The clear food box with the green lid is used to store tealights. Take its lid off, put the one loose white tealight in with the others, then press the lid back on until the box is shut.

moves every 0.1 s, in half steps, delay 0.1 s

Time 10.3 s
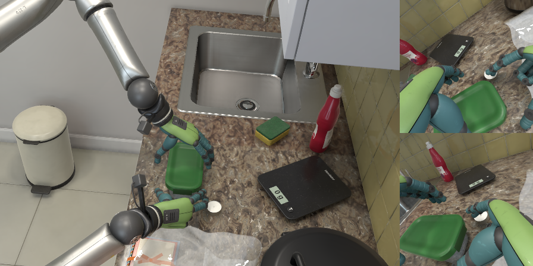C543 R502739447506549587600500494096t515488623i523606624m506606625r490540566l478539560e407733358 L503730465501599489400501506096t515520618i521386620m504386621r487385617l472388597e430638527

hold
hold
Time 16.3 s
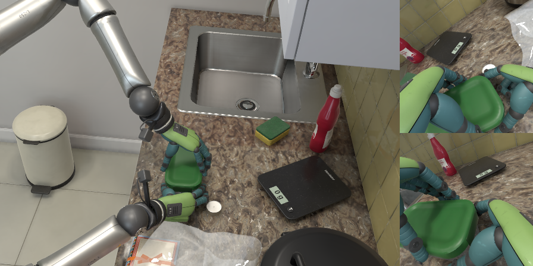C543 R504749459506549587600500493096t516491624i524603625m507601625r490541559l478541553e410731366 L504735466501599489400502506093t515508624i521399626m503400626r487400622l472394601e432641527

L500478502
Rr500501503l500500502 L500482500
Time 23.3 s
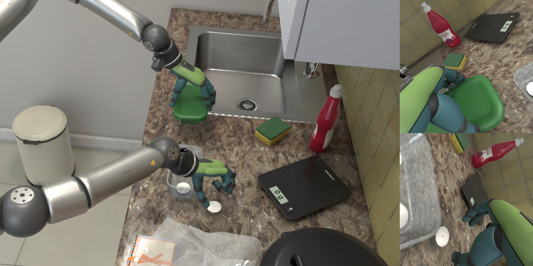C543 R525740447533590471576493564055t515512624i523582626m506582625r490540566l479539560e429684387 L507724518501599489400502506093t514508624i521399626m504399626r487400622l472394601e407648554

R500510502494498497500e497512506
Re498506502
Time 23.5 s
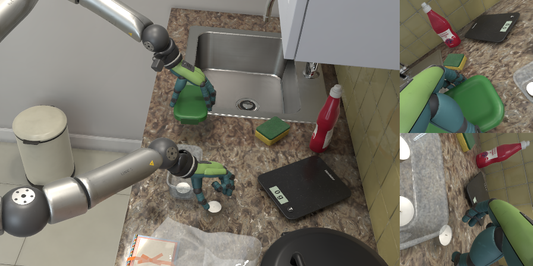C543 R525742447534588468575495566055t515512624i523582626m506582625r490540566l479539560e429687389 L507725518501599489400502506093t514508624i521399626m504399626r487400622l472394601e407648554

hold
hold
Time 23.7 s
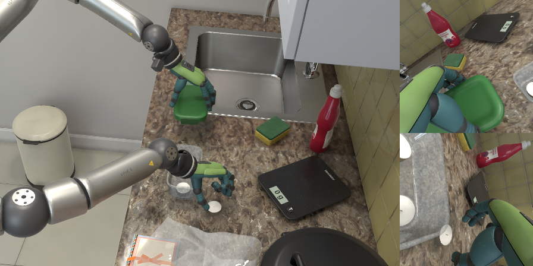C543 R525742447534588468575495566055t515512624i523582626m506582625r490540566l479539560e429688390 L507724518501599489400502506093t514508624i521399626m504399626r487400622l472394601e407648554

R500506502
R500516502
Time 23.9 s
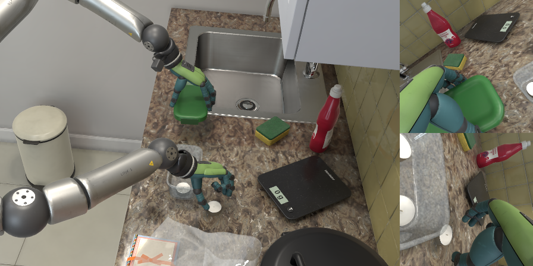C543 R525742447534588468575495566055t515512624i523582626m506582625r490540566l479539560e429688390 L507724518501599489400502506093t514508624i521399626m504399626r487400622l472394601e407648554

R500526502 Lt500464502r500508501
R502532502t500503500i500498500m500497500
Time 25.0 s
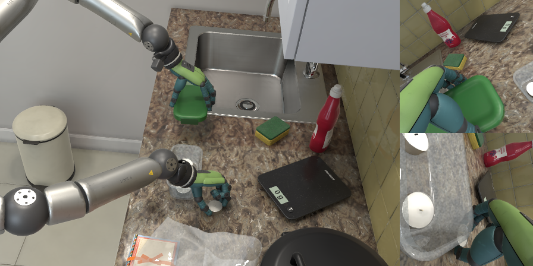C543 R525752448535588468574494567033t515523624i524572626m506569625r490540564l479539558e427693394 L507724518501599489400502506093t514508624i521399626m504400626r487400622l472394601e407648554

Ri499490498r500500497l501500497 Lt501464502
R500502498m500495499r500500497
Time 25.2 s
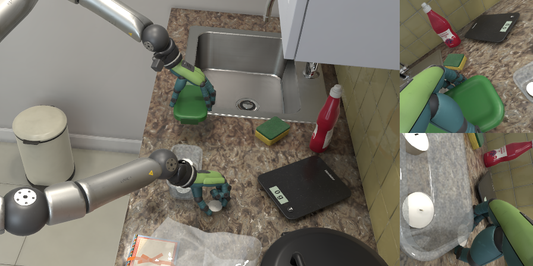C543 R525752448535588468574494567032t515523624i524571626m506568624r490540562l479539556e427693394 L507724518501599489400502506093t514508624i521399626m504400626r487400622l472394601e407648554

R500498498r500500497l500500498
R500488498
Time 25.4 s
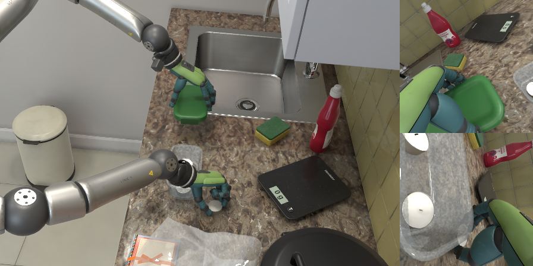C543 R525752448535588468574494567032t515523624i524571626m507568625r491540560l480539554e427693394 L507724518501599489400502506093t515508624i521399626m504400626r487400622l472394601e407648554

R500474500t501513497r500501497l500501498
R500456500t501509499i499493499m500497500
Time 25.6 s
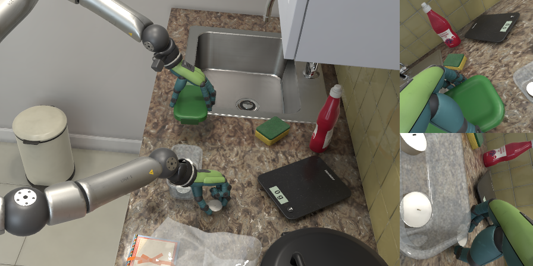C543 R525750448535588468574495567032t515523624i524571626m507568625r491540559l479539553e427692393 L507725518501599489400502506093t515508624i521399626m504400626r487400622l472394601e407648554

R500448500
R500456500t501509498r499501499l500501499
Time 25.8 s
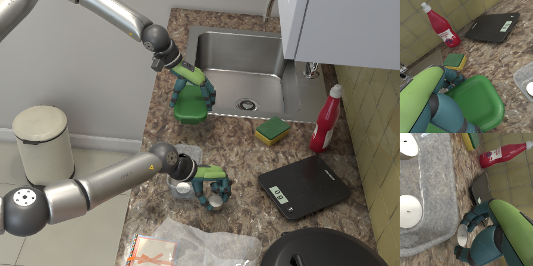C543 R525745447535588468575495566033t515522624i524571626m507568625r491541557l479540552e428690392 L507725518501599489400502506093t515508624i521399626m504400626r487400622l472394601e407648554

R498470500t501510498
R500484500
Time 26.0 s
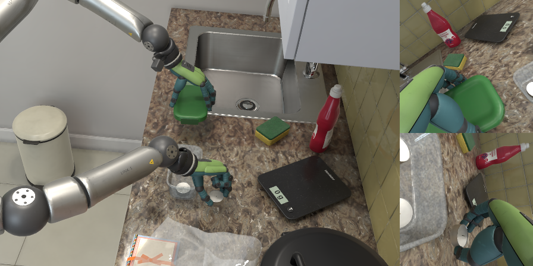C543 R525740448535588468574495567033t515522624i524571626m507568625r490541557l479541552e428688390 L507724518501599489400502506093t515508624i521399626m504400626r487400622l472394601e407648554

Rr500501499l500501499
hold
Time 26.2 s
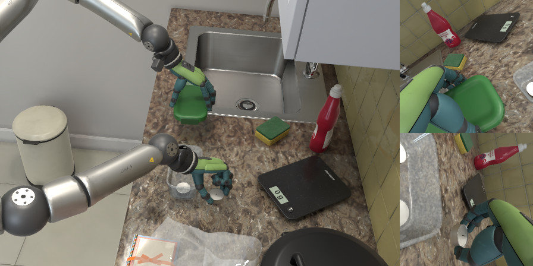C543 R525739447535588468574495567033t515522624i524571626m507568625r490541557l479541551e429687390 L507724518501599489400502506093t515508624i521399626m504400626r487400622l472394601e407648554

hold
R496494502500498500500
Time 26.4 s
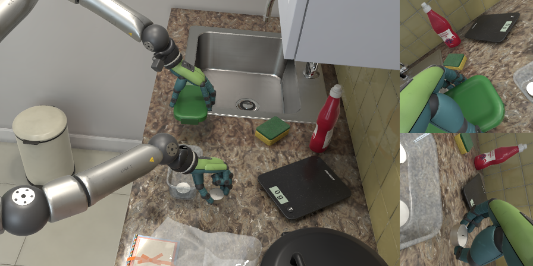C543 R525739448535588468574495567033t515522624i524571626m507568625r490542556l478542551e429687390 L507724518501599489400502506093t515508624i521399626m504400626r487400622l472394601e407648554

R491486507498496502500
R485474513496490504500e505478492
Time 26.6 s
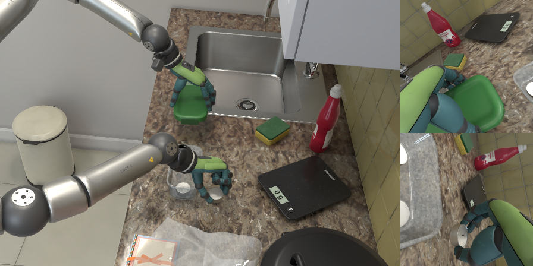C543 R525738448535588468574495567033t515522624i524571626m507568625r490542556l478542551e429687389 L507724518501599489400502506093t515508624i521399626m504400626r487400622l472394601e407648554

R474468522493484505500
R461474530491480507500
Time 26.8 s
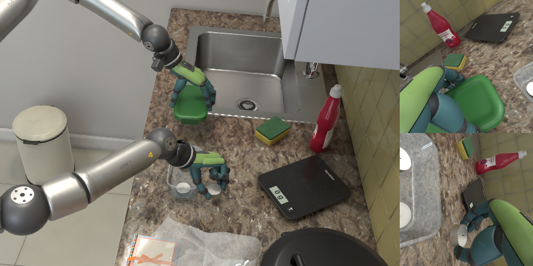C543 R523735450535588468571497571033t515522624i524571626m507568625r490542556l478542551e429684389 L507725518501599489400502506093t515508624i521399626m504400626r487400622l472394601e407648554

R452486542491476507500 Lr501508502
R443496549491474507500
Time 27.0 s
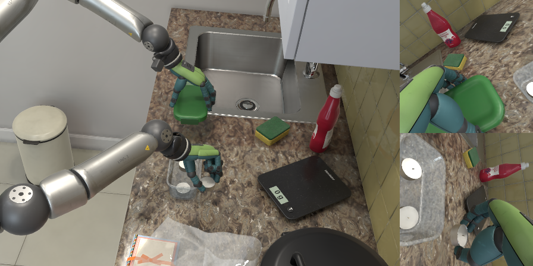C543 R518733454535588468564502577033t515522624i524571626m507568625r490542556l478542551e430682387 L507724518501599489400502506093t515508624i521399626m504400626r487400622l472394601e407648554

R441502547491474507500
R452504540493480507500 Lr501507501
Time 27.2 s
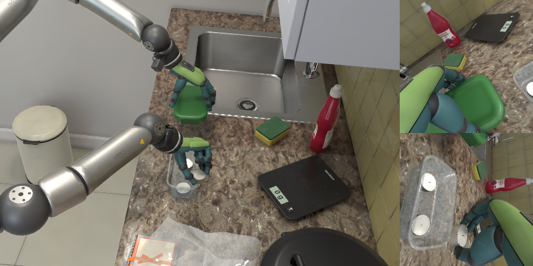C543 R511732459537588469556506583033t515522624i524571626m507568625r490542556l478542551e430682387 L507724518501599489400502506093t515508624i521399626m504400626r487400623l472394601e407648554

R467504529495486506500
R482504516498492504500
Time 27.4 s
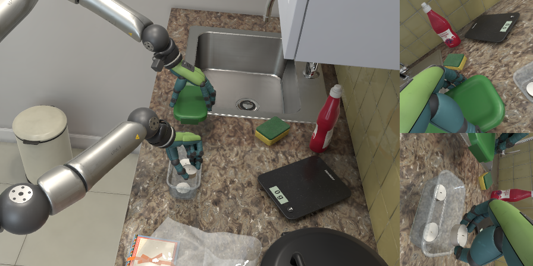C543 R506732463537588469550509586033t515522624i524571626m507568625r490542556l478542551e430682387 L507724518501599489400502506093t515508624i521399626m504400626r488400623l472394601e407648554

hold
hold
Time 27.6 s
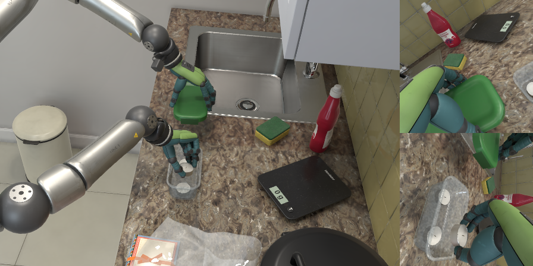C543 R505733464537588470548510587033t515522624i524571626m507568625r490542556l478542551e430682388 L507725518501599489400502506093t515508624i521399626m504400626r488400623l472394601e407648554

R500500500500500500500
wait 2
R498510500498504502500
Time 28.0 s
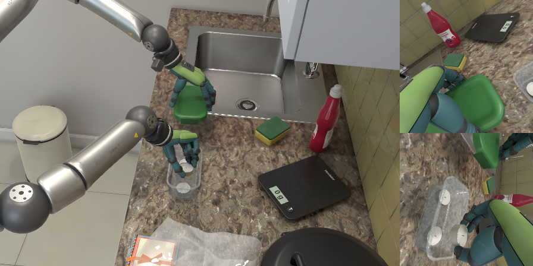C543 R505733464537588470548510587033t515522624i524571626m507568625r490542556l478542551e430682388 L507724518501599489400502506093t515508624i521399626m504400626r488400623l472394601e407648554

R498524502496508504500
R498536502494510503500
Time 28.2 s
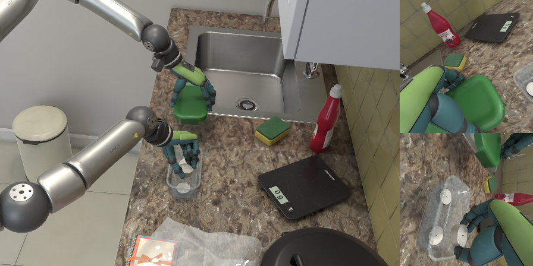C543 R505734464535588468549512586033t515522624i524571626m507568625r490542556l478542551e429683389 L507724518501599489400502506093t515508624i521399626m504400626r488400623l472394601e407648554

R500544502494510501500e491510527
R500542500
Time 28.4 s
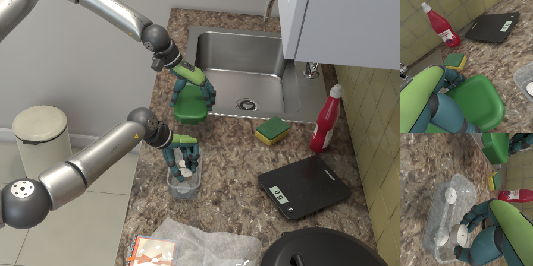C543 R504739464533587464552515584033t515522624i524571626m507568625r490542556l478542551e429684392 L507724518501599489400502506093t515508624i521399626m504400626r488400623l472394601e407648554

R500534500498502500500
R500524500
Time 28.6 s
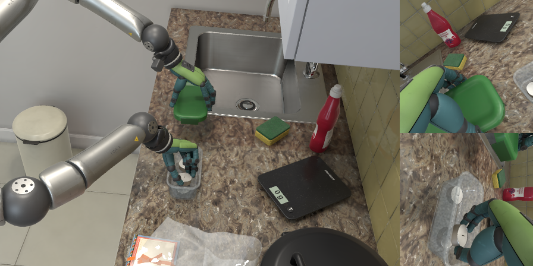C543 R504743464532587463554515583033t515522624i524571626m507568625r490542556l478542551e428685394 L507724518501599489400502506093t515508624i521399626m504400626r488400623l472394601e407648554

R498514502t502507499i500495499r500501500
R500506500t501503500i500498500m500499500
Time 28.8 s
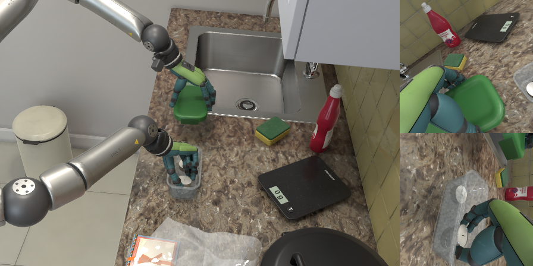C543 R504746464532587463554516583033t515522624i524571626m507568625r490542556l478542551e427687395 L507724518501599489400502506093t515508624i521399626m504400626r488400623l472394601e407648554

Rt500499500i500501500m500501500r500499500
Rt500499500i500502500m500502500r500499500
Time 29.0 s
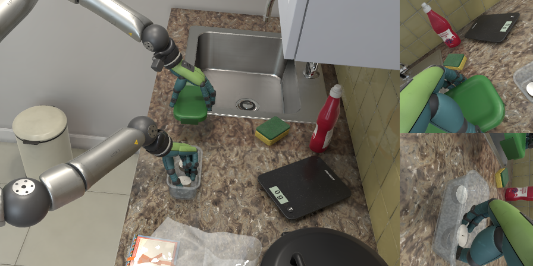C543 R504746464532587463554516583034t515521625i524571626m507568626r490543556l478542551e427687395 L507724518501599489400502506093t515508624i521399626m504400626r488400623l472394601e407648554

Rt500499500i500502500m500503500
Rt500498500i500503500m500503500
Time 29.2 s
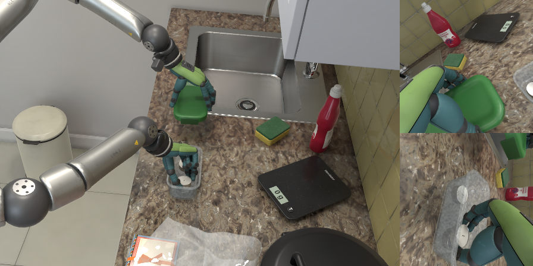C543 R504746464532587463554516583036t515520625i524573626m507570625r490542556l478542551e427687395 L507724518501599489400502506093t515508624i521399626m504400626r488400623l472394601e407648554

Rt500496500i500504500m500506500r500500501l500499501
Rt500497500i500503500r500498503
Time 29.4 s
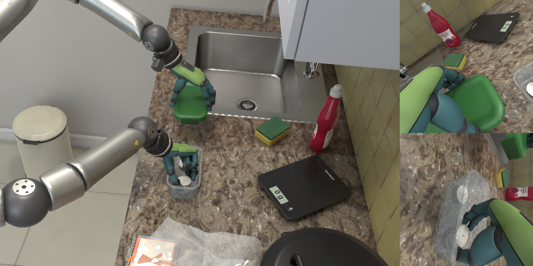C543 R504746464532587463554516583039t515519625i524575626m507572626r490542556l478542551e427687395 L507724518501599489400502506093t515508624i521399626m504400626r488400623l472394601e407648554

Ri500501500m500503500r500499506l500499504
Rr500499504l500499503
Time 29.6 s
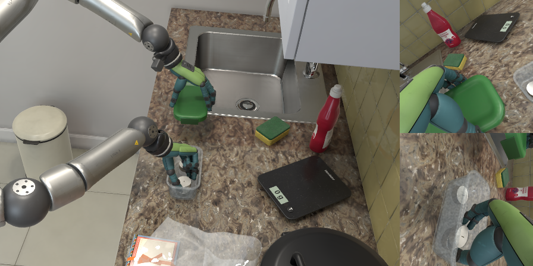C543 R504746464532587463554516583043t515518625i524577626m507575625r490540558l478541552e427687395 L507724518501599489400502506093t515508624i521399626m504400626r488400623l472394601e407648554

Rr500500503l501499506
Rr500500502
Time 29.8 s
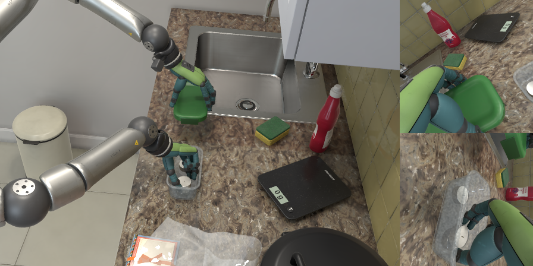C543 R504746464532587463554516583043t515518625i524577626m507575625r490540561l478540554e427687395 L507724518501599489400502506093t515508624i521399626m504400626r488400623l472394601e407648554

Rm499501500r500500502l501499504
Rt500499499i500499499r500500502l500500502
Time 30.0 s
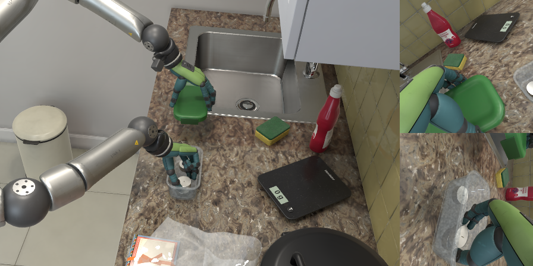C543 R504746464532587463554516583043t515518625i524577626m507575625r490540563l479539558e427687395 L507724518501599489400502506093t515508624i521399626m504400626r488400623l472394601e407648554

Rr500500502
R500498500m500502500r500500502
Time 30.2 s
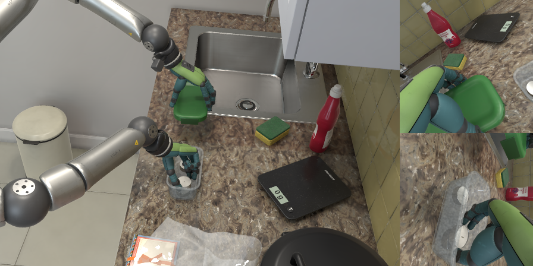C543 R504746464532587463554516583043t515518624i524576625m506575625r490540564l479539559e427687395 L507724518501599489400502506093t515508624i521399626m504400626r488400623l472394601e407648554

R500494500t500498500
R500484500
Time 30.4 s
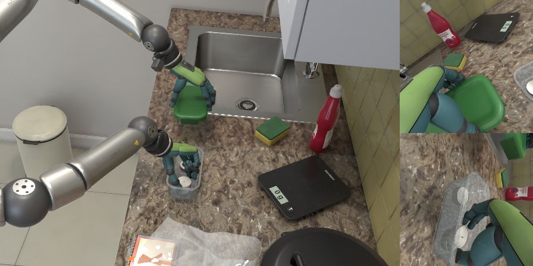C543 R504746464532587463554516583043t515517624i524575625m506576625r490540565l479539559e427687395 L507724518501599489400502506093t515508624i521399626m504400626r488400623l472394601e407648554

R500474500
R498460500t500502500m500499499
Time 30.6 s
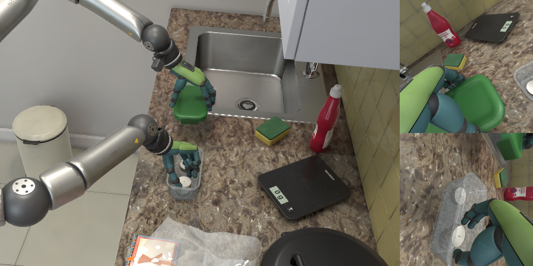C543 R505744464532587463554516583045t515516624i524575625m506577625r490540566l479539559e427686395 L507724518501599489400502506093t515508624i521399626m504400626r488400623l472394601e407648554

R498452500t501507500i500497500m500496499r500500499l500500499
R500456500t501512499i499495500m500494499r500500497l500500497
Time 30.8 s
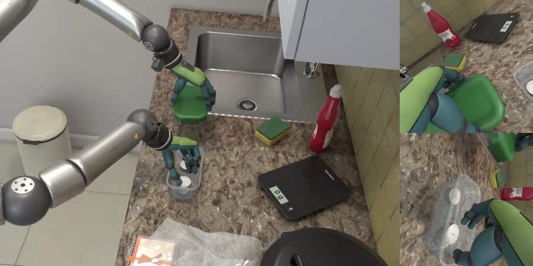C543 R504739464532587463554515583044t515517624i524575625m506576625r490540566l479539559e428684394 L507724518501599489400502506093t515508624i521399626m504400626r488400623l472394601e407648554

R500470500t500500501i500501500m500500501r500500501l500500501
R500486500l500500501
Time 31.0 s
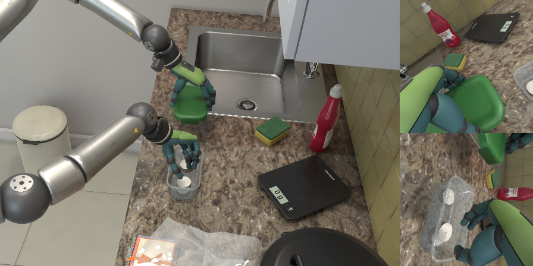C543 R504734464532587463554516583033t516524624i523572625m506573624r490540564l478539558e428682393 L507724518501599489400502506093t515508624i521399626m504400626r488400623l472394601e407648554

Rt499494501
hold
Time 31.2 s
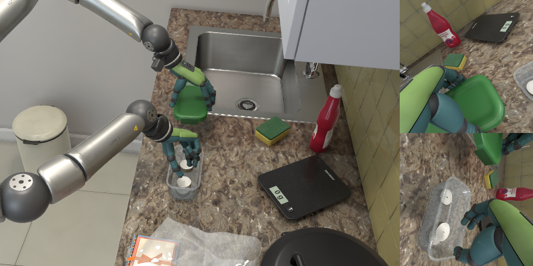C543 R504733465532587463554516583040t515520625i524575625m506575625r490540566l478539559e429681393 L507724518501599489400502506093t515508624i521399626m504400626r488400623l472394601e407648554

hold
R501498494504504502500 Li499519503r500506501
R499494488508506505500t500498500i500501501m500502500
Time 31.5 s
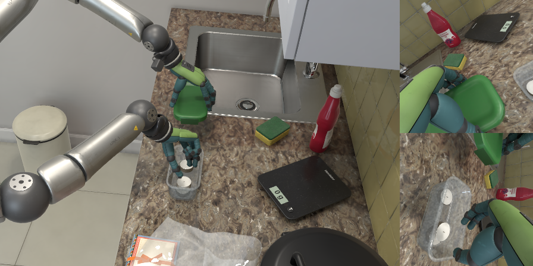C543 R504733464532587463554516583042t515518625i524576625m506575626r490540566l478539559e429681393 L507724518501599489400502506093t515508624i521399626m504400626r488400623l472394601e407648554

R498488478513508507500t500493500i500507501m500508500
R497484470519512510500t500487500i500512500m500513500
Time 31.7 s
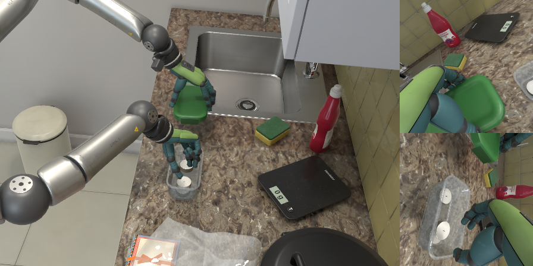C543 R504733463530589464556514582043t515518625i524576625m506576626r490540566l478539559e429681391 L507724518501599489400502506093t515508624i521399626m504400626r487400623l472394601e407648554

R496480459525516512500t500484500i500516500m500516500e510496435
R496478455529518513500t500482500i500516500m500517500
